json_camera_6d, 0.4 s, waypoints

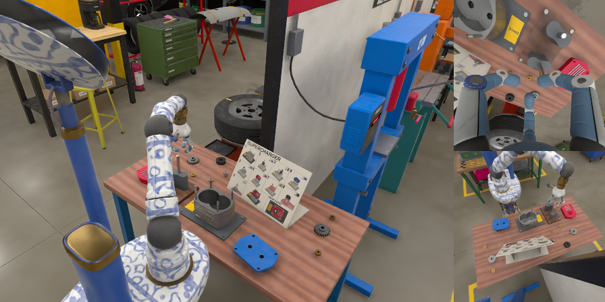R -209 -3 1542, 0 84 55, -78 -34 52, 31, tips 0 -25 133, 20 11 132, -20 11 132. Base. Camera 1124, 0 -83 -55
{"arm": {"position": [-0.209, -0.003, 1.542], "rotation": [-0.627, 0.425, -0.653, -0.779, -0.344, 0.525], "gripper": 0.031, "thumb": [0.000, -0.025, 0.133], "index": [0.020, 0.011, 0.132], "middle": [-0.020, 0.011, 0.132]}, "base": [0.000, 0.000, 0.000]}

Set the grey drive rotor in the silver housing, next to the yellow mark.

{"arm": {"position": [-0.239, 0.003, 1.584], "rotation": [-0.634, 0.435, -0.639, -0.773, -0.356, 0.524], "gripper": 0.030, "thumb": [0.000, -0.023, 0.133], "index": [0.020, 0.011, 0.133], "middle": [-0.020, 0.011, 0.133]}, "base": [0.000, 0.000, 0.000]}
